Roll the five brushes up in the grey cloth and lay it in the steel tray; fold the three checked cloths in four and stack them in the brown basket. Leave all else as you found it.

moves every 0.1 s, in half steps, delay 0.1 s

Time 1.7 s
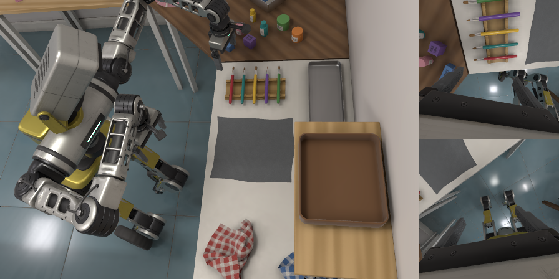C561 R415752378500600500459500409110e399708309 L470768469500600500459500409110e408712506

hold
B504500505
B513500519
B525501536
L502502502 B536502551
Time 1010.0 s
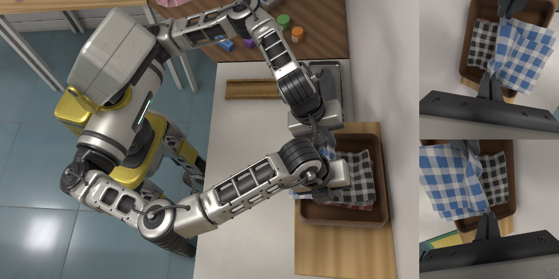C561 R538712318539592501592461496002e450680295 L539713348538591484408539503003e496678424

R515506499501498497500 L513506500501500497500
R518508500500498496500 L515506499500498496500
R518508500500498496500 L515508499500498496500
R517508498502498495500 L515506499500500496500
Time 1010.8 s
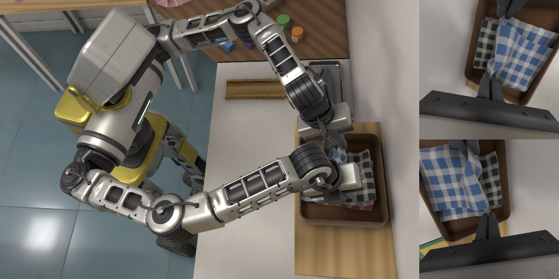C561 R545715318544590502590456498002e453683298 L546715348543589485410544503003e496680422

R517510498503498496500 L517508498501498497500
R518510500503498496500 L515508499501498497500
R519508501500498496500 L516508501500498496500e499496494
R518510500500498496500 L515508499500498496500
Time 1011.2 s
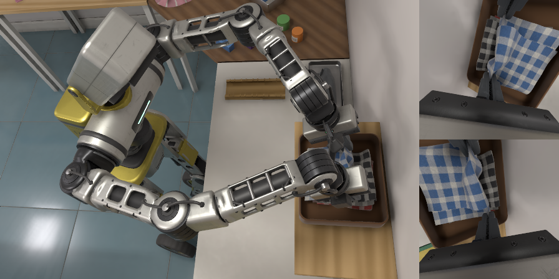C561 R549717317546589504589454499002e455685301 L549717347545588487411546502003e496681420

R517512498501498497500 L515508499500498496500
R515512499501498497500 L514510497501498497500
R513508500 L511510499
R511506499499498498500 L509508500499498498500
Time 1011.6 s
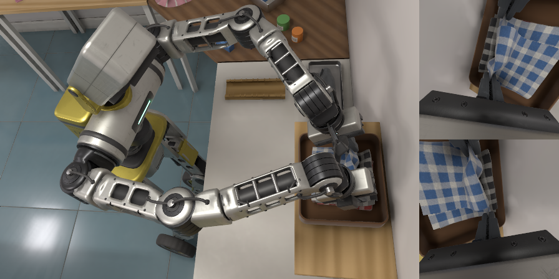C561 R553719317548588505588452500002e457687303 L553719347547587487412548501003e496682419

R506506499
R504504500 L504502500
hold
hold
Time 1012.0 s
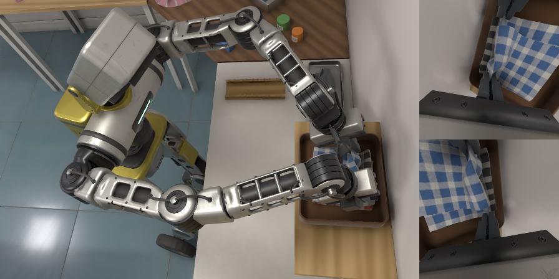C561 R554720317548588505588452501002e458688305 L554720347548587487412548500003e496682418

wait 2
R500502500 L500502500
R500506500 L500504500
R500510500 L500508500
R500510500502498499510 L500512500502498499510
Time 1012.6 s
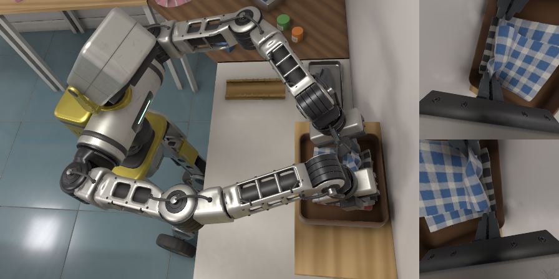C561 R554721317548588505588452501002e458688305 L554721347548587487413548500003e496683418

R502508499502498499505 L503510501502498499504
R504506498500500500509 L504506500500500500505
R507500501 L507500501
R507496501500500500510 L510496502500500500519
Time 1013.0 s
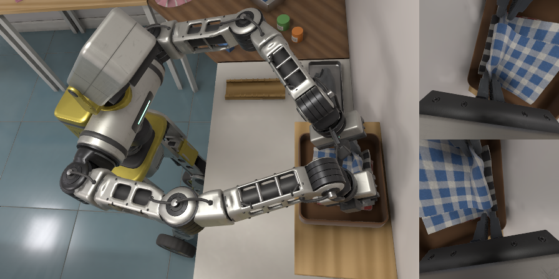C561 R554723317548587506588452501014e458689305 L554723347548587488413549500010e496684418

R510494502 L511494499
R509494500500500500507 L509494500500500500508
R507492501 L506492499
R502488499 L503488501
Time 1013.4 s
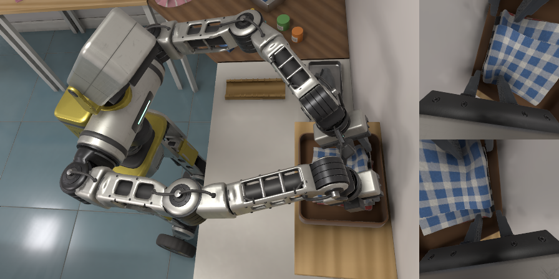C561 R556722317548588506588452501031e459689310 L556722347548587488413549500037e496684417

R496484500 L496482502
R492480497 L493480504
R489478497 L490478503
R487478498 L488476502
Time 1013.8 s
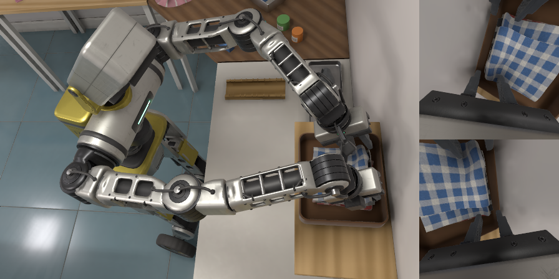C561 R556719317548587505588452501031e459687310 L556718348548587488413549500037e496682417

R486474499 L486472503
R484468499e487476484 L484468504
R481462499 L482462505
R480456497 L480458506
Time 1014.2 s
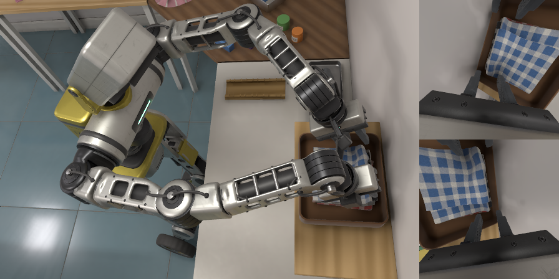C561 R553713317548587505588452501031e457684306 L553712348548587488413549500037e495679418

R478454498 L480456504
R481458499 L480458506
R486468499 L484468504
R490478498 L490478503e492482502
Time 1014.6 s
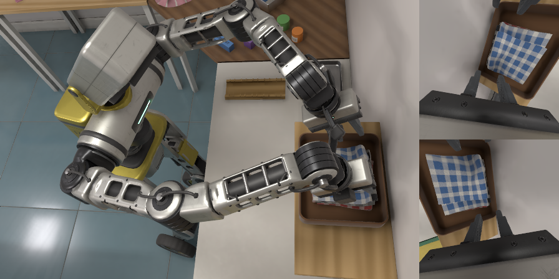C561 R548703316548587505588452501031e454679304 L549703349548587488413549500037e494675419

R495490498 L496490500
R497496499
L500500500
hold
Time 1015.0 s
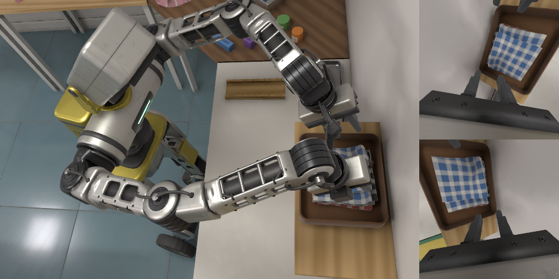C561 R547700316548587505588452501031e453677303 L547700350548587488413549500037e492672419

hold
R501504502 L502504499
R502506504502500499496 L502506499498502501495
R506510506 L504510498
R505514509502500499492 L506514494499502498493
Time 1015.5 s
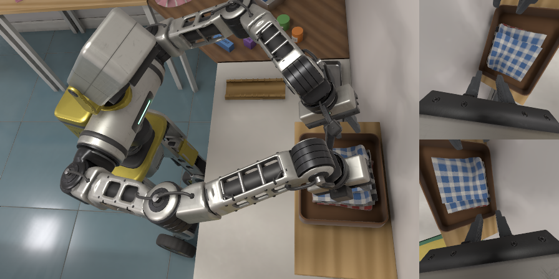C561 R547701316548587506587451500027e453677303 L548701350548587487412548500032e493673420

R507520512504500500500 L507520492499504498500
R507522512506502499495 L507524492497504499493
R507526514506502499500 L510526493497504499500
R507526514506500499494 L511526492497506499493
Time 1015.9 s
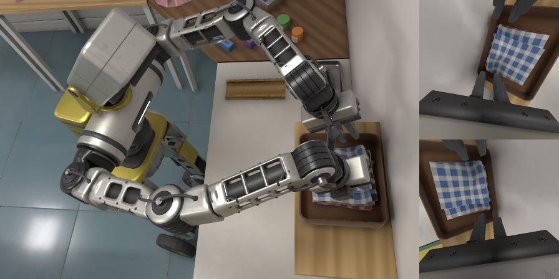C561 R549705319549587508587451498016e454680302 L549705348548586485413549501018e494675420

R508526516506500499500 L510526493497506499500
R507526514506500499497 L509526491497504499496
R509524513 L510524493497504499500
R508524511504500498500 L510524493
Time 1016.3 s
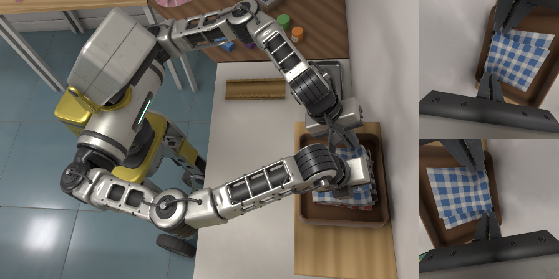C561 R550711322550586512587450496004e455683301 L551711346548586482413550504004e495679420

R509520509504500498500 L509522495498502501500
R509518504 L509520495497502499500
R509518504502500499500 L510518497499502498500
R508516503 L511516499
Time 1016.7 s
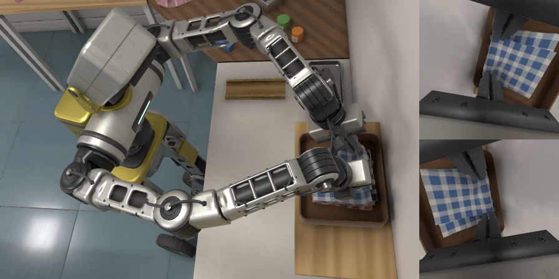C561 R552716324550585514586450495004e456686302 L553716345548585479414550505004e496682420

R508516498 L508514498
R508516498499500498500 L508514498
R509514500 L509516500499500498500
R509514500 L509516500
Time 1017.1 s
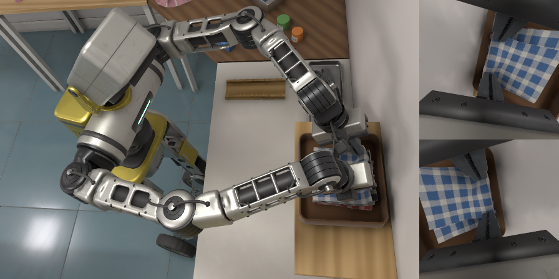C561 R554719324551585514586449495004e457688303 L555719345549585480414550505004e497684420

R509514500 L509514500
R509512500 L508512498
R508512498 L506512499
R506512499 L506512499500500500497
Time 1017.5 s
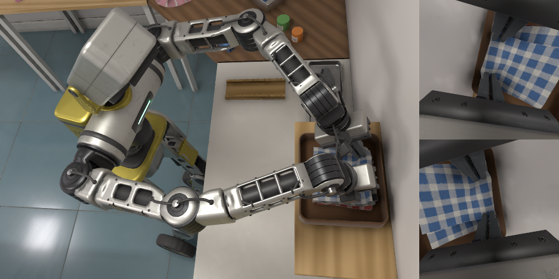C561 R556722324551585514586449495004e458690305 L557722344549585479414551505004e497686420

R506512499 L506512499
R507510501 L506512499500500500506
R507510501501500497497 L506510499
R506510499 L506510499
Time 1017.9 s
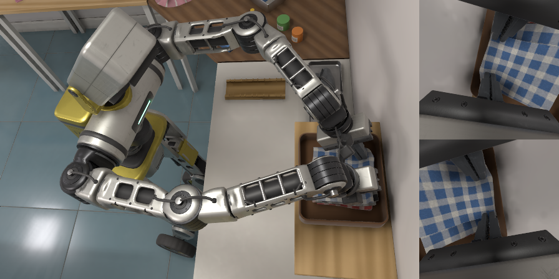C561 R558724324551585514586449495003e459691307 L559724344549585479414551505002e498687419

R505510497500500500506 L504510500
R504508500 L504508500
R503506501 Le499494498
L502504499
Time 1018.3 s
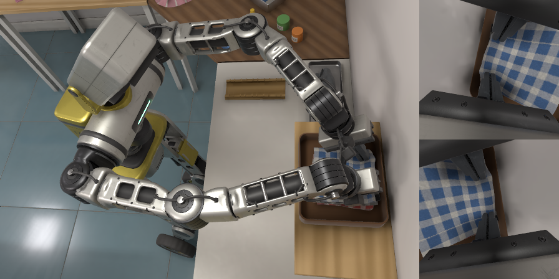C561 R559726324552584514585448495002e459692308 L560726344549585479414551505002e498688418

hold
hold
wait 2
R500502500
L501502502
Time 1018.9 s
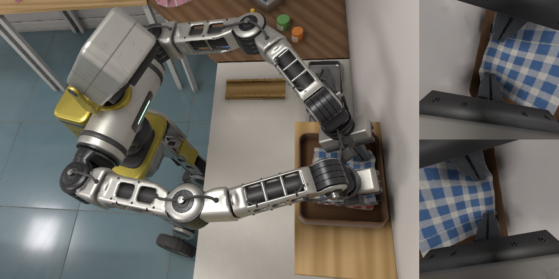C561 R559726323552584514585448495002e459693308 L560726344549585479414551505002e498687418

R502504499 L503504501502500499500
R502504499 L503506501
R502506499 L502506499
L500506500
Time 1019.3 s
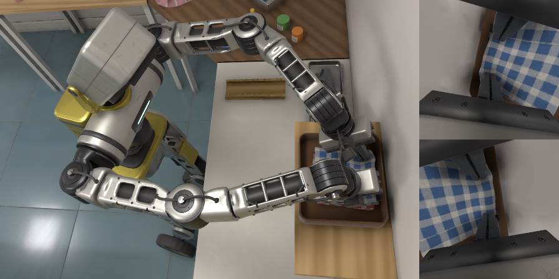C561 R559727323552584514585448495002e460693308 L560727344549585480414551505002e498688418

R500504500 L500506500
R501506502
R502506499500502500500 L503504501
hold
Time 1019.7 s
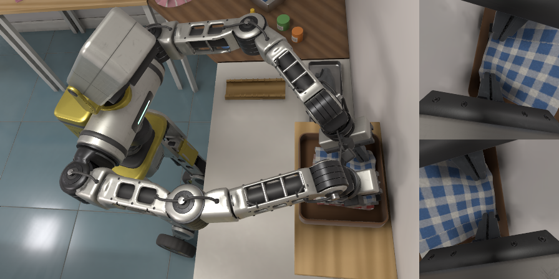C561 R559728323552584514585448495002e460693308 L560728344549585480414551505002e498688418

L500502500
L500502500
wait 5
L502500499
R500500500 L502498499
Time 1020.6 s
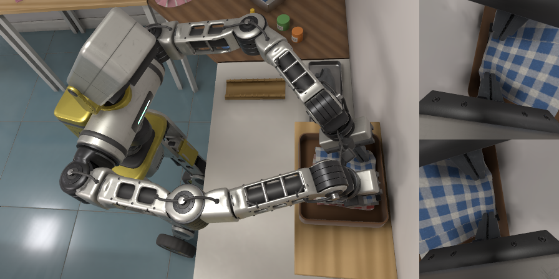C561 R559728323552584514585448494002e460693307 L560728345549585480414551505002e498688418

R500496500 L499496498
R500494500 L499492498
R500490500 L499490498
R498488501 L498488501
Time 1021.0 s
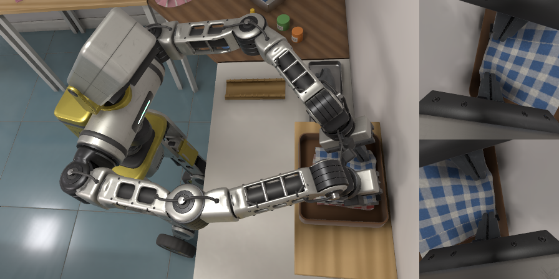C561 R559727323552584514585448494002e460693308 L560727344549585480414551505002e498688418

R498486501501498502500 L498486501499502498500
R498486501 L500486500
R498484501 L497484499500500500500
R495482498 L495482498
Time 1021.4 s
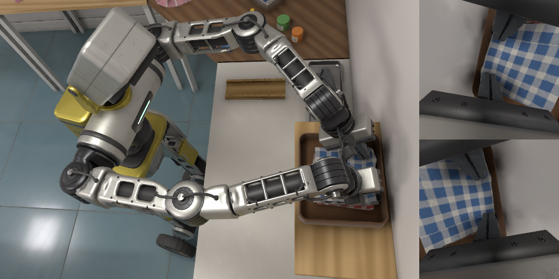C561 R558724323551585515586449495002e460691309 L560724344550584479415552506002e497686418

R492478497 L492478502
R489476497499500503500 L490476503501500502500
R487472498 L488474504500500504500
R485470497500500504500e493476499 L486472503
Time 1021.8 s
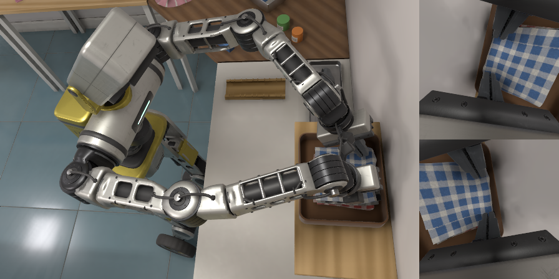C561 R556719323550585514586450495002e459688308 L557719345548585479414550506002e497684418

R483470493 L483468507499500503500
R479470495500500504513 L479468507502500504513
R474472493498502505500 L475472509503500505500
R470472491498502505523 L471474509503500505519
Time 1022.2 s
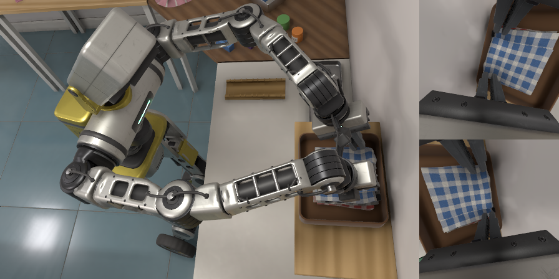C561 R552713322548587514588453495015e457685306 L554713346547586480413549506015e496681420

R468472490498502505500 L470474511503500505500
R466474491499502507512 L467472511504500507512e491476509
R463474490499502507500 L467474511502498508500
R463474490497502508512 L467474511504498507512
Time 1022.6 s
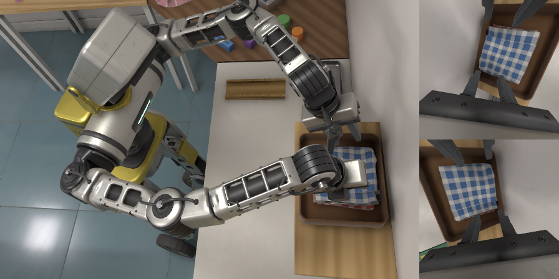C561 R545707320544589512590456494039e454681301 L547707348543589482411544507039e495677422

R466474491497502508500 L468474512504500507500
R467476493499502507509 L468476512503500505509
R471480493498502505500 L473480510503500505500
R477482494498500505500 L479484507503500505500
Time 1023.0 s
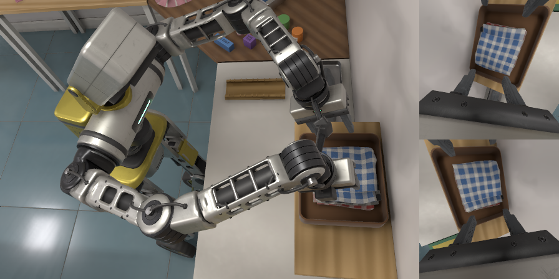C561 R538701318540591510592461493060e451678297 L540701351539591484409540507060e494674424

R485488497 L486488503
R490494498499500503500 L491494505501500502500
L496498502
hold
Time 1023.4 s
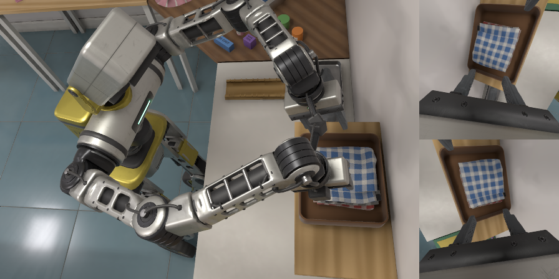C561 R534699317538592509593463493060e449676296 L537699352537592485408538508060e493672424

hold
R493500499 L495500503501500502500
R486502499501502502503 L487502505499500503504
R475502500500502504500e486492482 L476502510500500504500
R464504501499500507504 L467504515501500506504
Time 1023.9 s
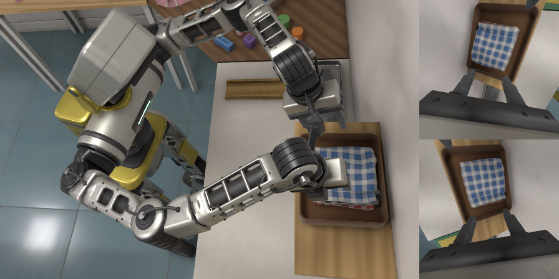C561 R533699317537592509593463492063e448676294 L536699352536592485408537508064e493672425

R453504500499502507500 L456502519502500508500
R444506500498502510505 L448504521503500510504e498492526
R438506499498502510500 L442506524504500512500
R438508499498502510503 L442508526504500512504
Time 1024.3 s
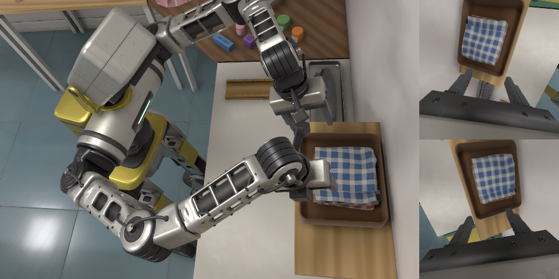C561 R523700317532594508595469492072e443675288 L527700356531594486406532508072e493671430

R438510499498502510500 L442510528504500512500
R439512500498502510500e471498470 L444514527505500509500
R442516501500500509500e472500472 L447518528505500509500
R445522499500500509500e473504474 L447522528502500508500
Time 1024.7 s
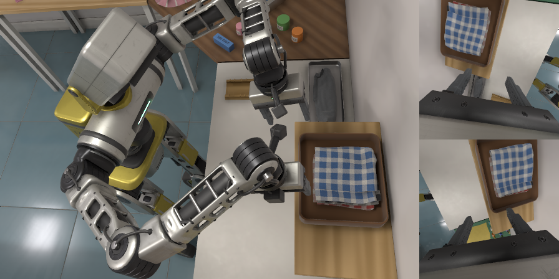C561 R510702317526596506596475490075e437675280 L514702362524597489404525509076e494671436

R447526498500500509500 L450524529502500508500
R448526500499500507503 L450526529502500508503
R446526501499500507500 L450526529502500508500
R445526499499500507500 L450526529503500505500e499504528
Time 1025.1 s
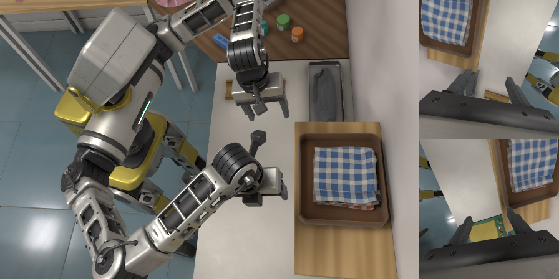C561 R498707317520598506598480490078e430677274 L503707368518598490402519509079e494673443

R447526498499500507500 L450526529503500505500e496502527
R448526500499500507500 L451526531504500507500e497504524
R448526500499500507500 L452524530504500507500
R451524501499500507500 L455522526501500506500
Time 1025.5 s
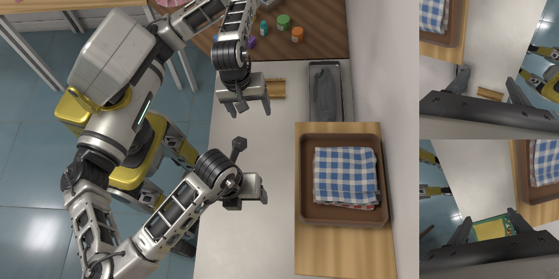C561 R485714316515599505598485490078e423680268 L490714376514599493401514509079e494675450

R459520499 L460520523501500506500
R468516499500500504500 L469518519
R478512500 L477512512502500504500
R485508501499500503500 L486508507
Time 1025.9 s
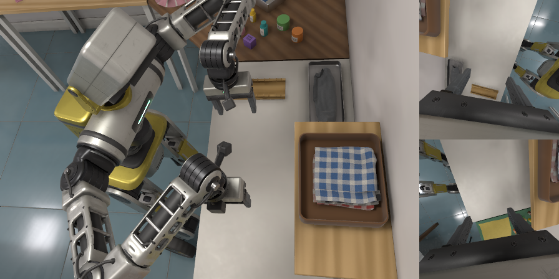C561 R477718316512599505599488490078e420682266 L483718380511599493401511509079e493676453

R491504500
hold
L500500500
hold
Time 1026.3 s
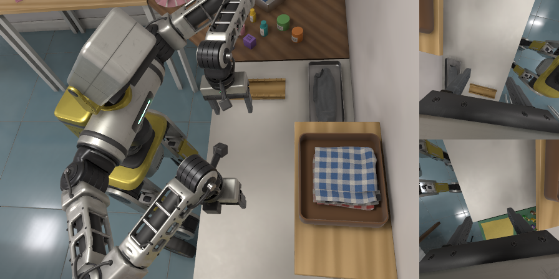C561 R475719316511599504599489490078e419682265 L481719381510599493401510509079e493676453

hold
hold
hold
hold
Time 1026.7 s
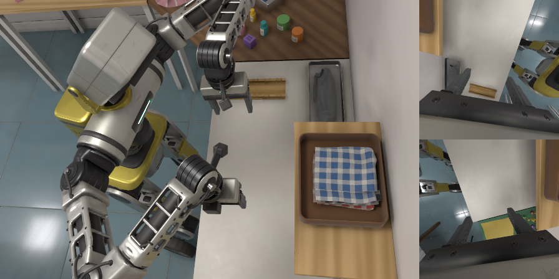C561 R475719316511599504599489490078e419682265 L481719381510599494401510509079e493677453

hold
hold
hold
hold
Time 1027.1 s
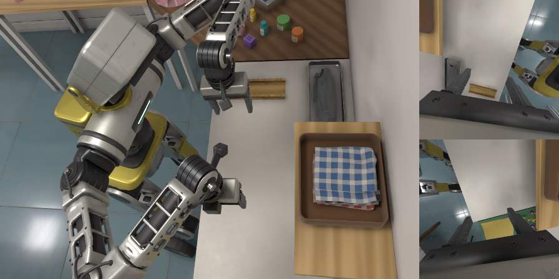C561 R475719316511599504599489490078e419682265 L481719381510599494401510509079e493677453

done
